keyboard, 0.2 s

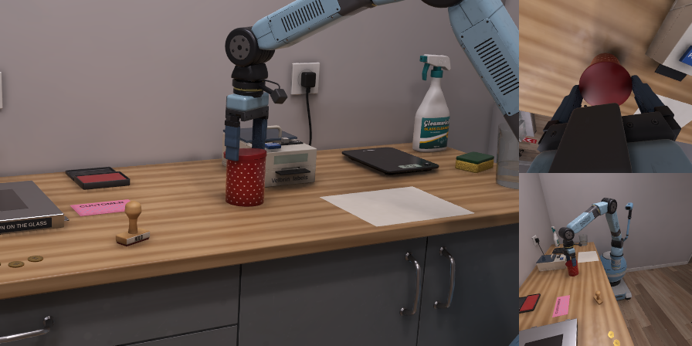R -11 435 1804, -1 100 1, 54 0 84, 92. Camera 548, 1 26 97, 100 -4 0

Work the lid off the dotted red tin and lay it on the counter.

> r2 x10
